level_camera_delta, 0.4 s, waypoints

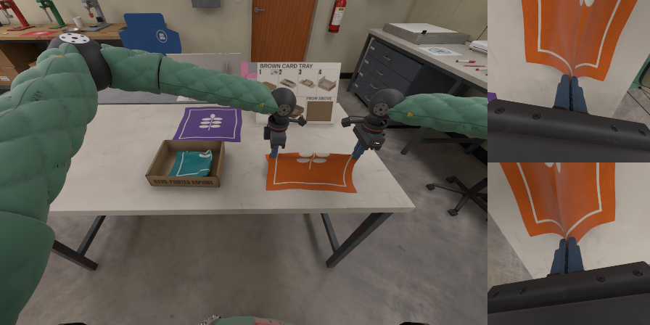R 422 489 519, 0 100 1, 3 0 100, 2. L 114 488 529, 0 100 1, -3 1 -100, 2. Base. Head 0 45. Camera 589, 0 71 70, 100 0 0

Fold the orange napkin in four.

R498441446499500500499 L497441446499500500499 B500500500 E500499
